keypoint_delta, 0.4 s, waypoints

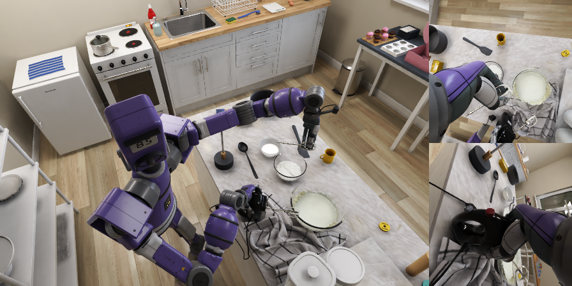R 100 1066 609, 49 86 -9, 18 1 98, 76, tips 22 2 125, 20 94 127, 2 92 125, -14 94 121. L 340 864 751, -21 75 -63, -33 -66 -68, 12, tips 15 -30 123, 22 -54 125, 4 -60 123, -12 -57 121. Base. Camera 1209, -5 73 68, 100 7 0

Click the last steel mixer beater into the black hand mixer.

R499503501502501515497500486t505555486i501477501m500487499r501499500 L502577426502484489489472471t500485496i499512495m500500500r501505498 B500500500
